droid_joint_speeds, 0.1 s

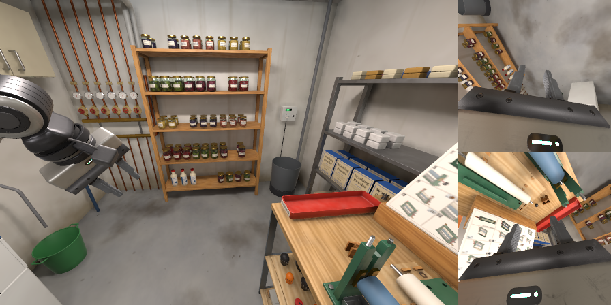R joints 103 94 -70 136 94 -92 54, 339 -339 330, 48 0 -88, 16 98 9, 61. L joints 136 93 -102 136 93 -94 -65, 339 340 330, 48 0 -88, -83 32 -45, 38. Torso joints 474. Base. Head 17 25. Camera 128 27 541, 87 26 -42, 28 -96 0

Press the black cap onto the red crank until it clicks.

[0.03, 0.03, 0.04, 0.07, 0.05, -0.04, 0.03, 0.45, 0.01, 0.04, 0.02, 0.03, 0.01, -0.01, 0.00, 0.65, 0.000, -0.002, 0.000, -0.23, 0.00, 0.00]
